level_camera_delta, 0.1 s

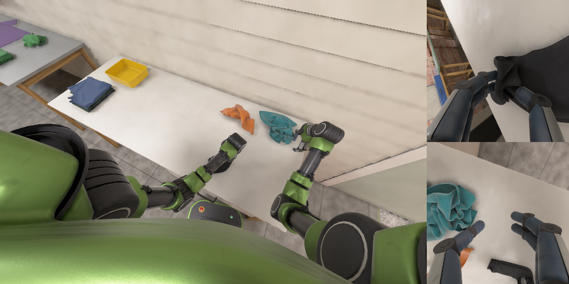R 457 699 370, 0 100 0, -8 0 -100, 45, tips 0 -32 145, 12 31 147, -12 31 147. L 3 803 297, -69 70 -16, 68 71 15, 6, tips 0 16 145, 12 -7 147, -12 -7 148. Base. Camera 1645, 0 88 48, 100 0 0

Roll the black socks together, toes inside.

R500500500500500500501t500500500i500500500m500500500 L510504501498497511494t500489496i500511495m500512495 B500500500
